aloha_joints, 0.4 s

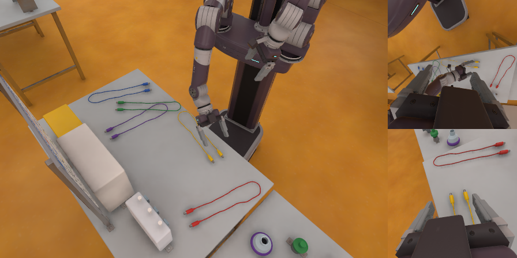R joints -21 59 18 85 -60 -36 23, 522 107 85, 32 66 -68, 89 -45 -2, 94. L joints 0 -1 0 128 20 53 129, 333 131 365, 3 -27 -96, 63 75 -19, 94. Torso joints 775. Base. Camera 1077 356 966, -50 -33 -80, -57 82 2
[0.003, -0.022, -0.001, 2.241, 0.346, 0.921, 2.248, 1.00, -0.361, 1.024, 0.316, 1.483, -1.043, -0.626, 0.400, 1.00, 0.775, 0.000, 0.000, 0.000]

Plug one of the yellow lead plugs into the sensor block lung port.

[0.004, -0.022, 0.000, 2.240, 0.348, 0.921, 2.246, 1.00, -0.378, 1.040, 0.314, 1.466, -1.069, -0.656, 0.389, 1.00, 0.775, 0.000, 0.000, 0.000]
